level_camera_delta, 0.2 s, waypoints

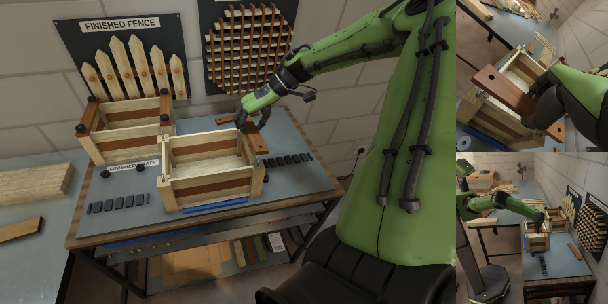R 70 436 511, -9 99 8, -97 -7 -21, 33, tips 15 21 125, 24 69 126, 6 70 126, -10 43 55. Base. Head -35 47. Camera 1520, 0 73 68, 100 0 0

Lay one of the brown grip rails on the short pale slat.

R500509499501501500485t501513498i498493498m500494498r500500500 B500500500
